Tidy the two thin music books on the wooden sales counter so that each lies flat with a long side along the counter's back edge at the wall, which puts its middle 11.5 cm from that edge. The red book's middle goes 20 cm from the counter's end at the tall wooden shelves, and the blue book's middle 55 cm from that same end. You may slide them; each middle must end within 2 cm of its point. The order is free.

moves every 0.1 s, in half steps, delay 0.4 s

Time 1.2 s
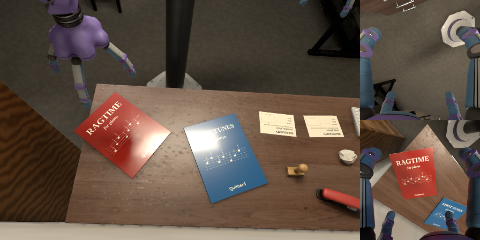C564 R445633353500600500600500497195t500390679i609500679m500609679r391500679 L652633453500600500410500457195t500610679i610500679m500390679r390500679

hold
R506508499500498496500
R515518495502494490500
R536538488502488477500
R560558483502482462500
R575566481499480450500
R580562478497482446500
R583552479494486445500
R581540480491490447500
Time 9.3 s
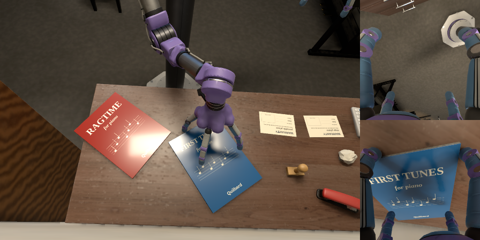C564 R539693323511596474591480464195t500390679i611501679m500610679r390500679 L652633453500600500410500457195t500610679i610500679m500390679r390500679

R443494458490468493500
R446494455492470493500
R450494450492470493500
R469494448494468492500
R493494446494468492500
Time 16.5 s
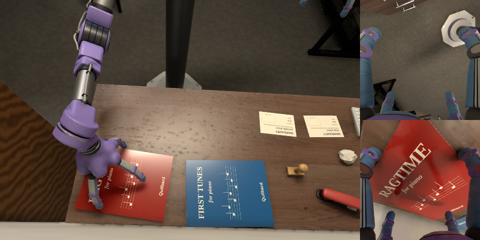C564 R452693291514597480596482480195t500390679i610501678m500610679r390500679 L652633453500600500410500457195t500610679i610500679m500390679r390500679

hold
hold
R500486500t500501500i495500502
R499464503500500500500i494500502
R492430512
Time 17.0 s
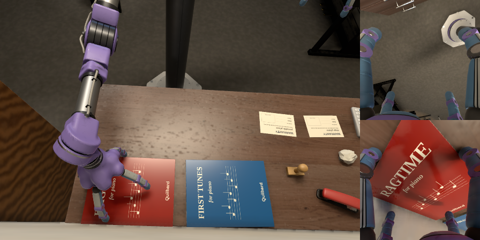C564 R456693282516597481598482490195t500390679i612500678m500610679r390500679 L652633453500600500410500457195t500610679i610500679m500390679r390500679

R485404525501502497500t500499500i501501499
R480402533
R483418534502500499500i503500499
R487450528501498502500
R490476520
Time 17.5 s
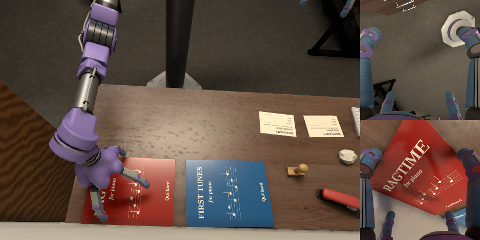C564 R455685282516597480598482489195t500392679i607499680m500610679r390500679 L652633453500600500410500457195t500610679i610500679m500390679r390500679

R496492511503498501500
hold
hold
R498502501
hold
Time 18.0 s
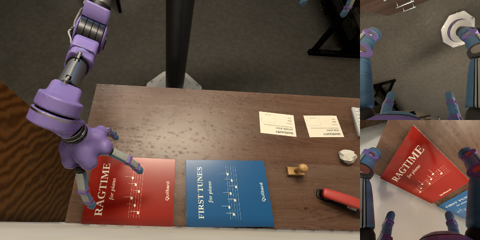C564 R451668290515597479598482489195t500390679i610500679m500610679r390500679 L652633453500600500410500457195t500610679i610500679m500390679r390500679

R500500500
hold
hold
hold
hold
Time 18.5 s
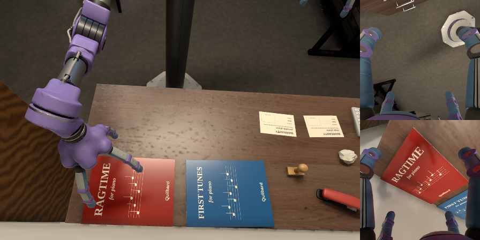C564 R451667291515597480598483490195t500390679i610500679m500610679r390500679 L652633453500600500410500457195t500610679i610500679m500390679r390500679

hold
hold
hold
hold
hold
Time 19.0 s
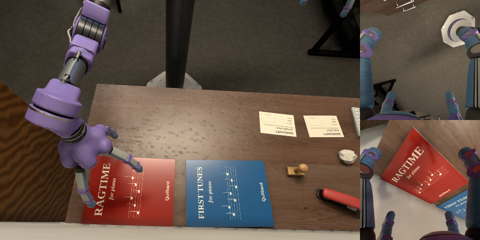C564 R451667291515597480598483490195t500390679i610500679m500610679r390500679 L652633453500600500410500457195t500610679i610500679m500390679r390500679

hold
hold
hold
hold
hold
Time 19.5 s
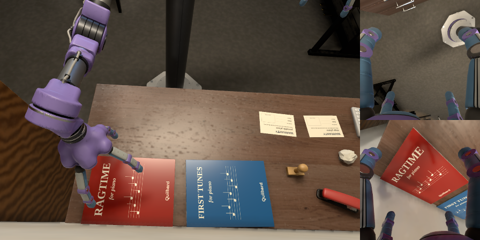C564 R451667291515597480598483490195t500390679i610500679m500610679r390500679 L652633453500600500410500457195t500610679i610500679m500390679r390500679

done
